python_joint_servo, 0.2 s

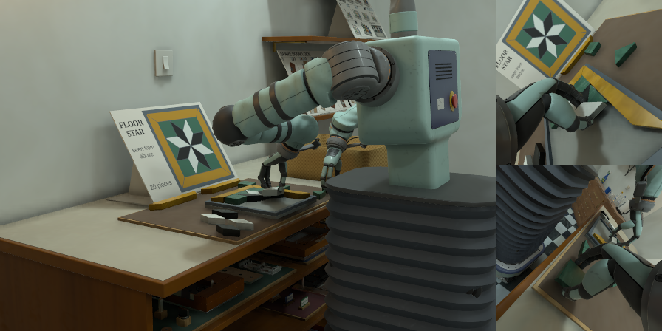R joints 43 85 -70 117 123 -44 -59, 327 -266 31, 0 0 -100, 1 100 0, 49, tips 13 9 105, 20 70 105, 6 70 105. L joints 70 22 -82 109 63 -112 134, 402 -41 57, 0 1 -100, -100 7 0, 26, tips 13 -19 104, 20 -57 105, 5 -58 105. Torso joints 267. Base. Camera -441 1390 423, 54 -83 -18, -84 -54 0
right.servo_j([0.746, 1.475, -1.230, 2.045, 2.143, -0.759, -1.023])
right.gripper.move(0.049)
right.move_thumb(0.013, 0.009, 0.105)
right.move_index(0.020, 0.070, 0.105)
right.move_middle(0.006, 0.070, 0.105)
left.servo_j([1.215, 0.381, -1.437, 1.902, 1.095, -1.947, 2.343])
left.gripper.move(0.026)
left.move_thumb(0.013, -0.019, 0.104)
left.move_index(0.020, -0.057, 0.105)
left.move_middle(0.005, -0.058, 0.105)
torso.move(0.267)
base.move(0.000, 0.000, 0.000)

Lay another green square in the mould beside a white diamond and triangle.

right.servo_j([0.744, 1.468, -1.231, 2.038, 2.139, -0.757, -1.025])
right.gripper.move(0.050)
right.move_thumb(0.012, 0.008, 0.105)
right.move_middle(0.006, 0.070, 0.106)
left.servo_j([1.209, 0.373, -1.442, 1.885, 1.079, -1.931, 2.334])
left.gripper.move(0.011)
left.move_thumb(0.012, -0.030, 0.102)
left.move_index(0.019, -0.053, 0.104)
left.move_middle(0.006, -0.052, 0.104)
